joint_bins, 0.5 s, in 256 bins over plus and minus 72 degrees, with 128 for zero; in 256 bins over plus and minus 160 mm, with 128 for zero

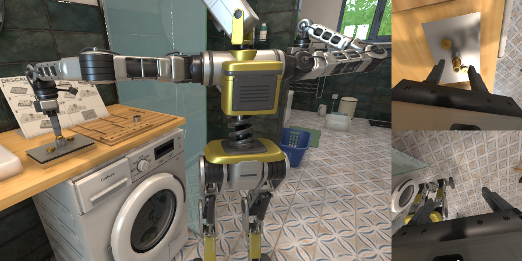R joints 148 89 -109 134 -60 116 -128, 241 -329 1130, 0 0 -100, 0 -100 0, 110. L joints 82 134 -89 79 97 -86 -116, 5 697 986, 0 0 -100, -87 -49 0, 54. Torso joints 431. Base. Camera -744 217 1257, 93 -5 -37, -6 -100 -2

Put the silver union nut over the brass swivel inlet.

128 128 128 128 128 128 128 255 123 127 141 146 130 121 167 124 127 128 128 128
